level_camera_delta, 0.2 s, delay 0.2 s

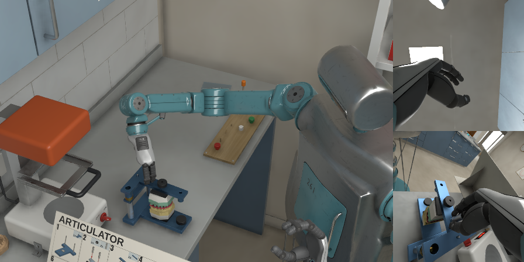R -143 1145 1232, 0 100 0, 23 0 -97, 11, tips 15 32 124, 24 58 125, 7 58 125. L 176 864 745, -81 -52 -28, -45 84 -29, 36, tips 15 -21 124, 24 -72 126, 6 -72 125. Base. Camera 2207, 0 62 79, 100 0 0

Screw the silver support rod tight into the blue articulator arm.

R500500500501565500489t500507499i500499500m500498499 L500500500 B500500500
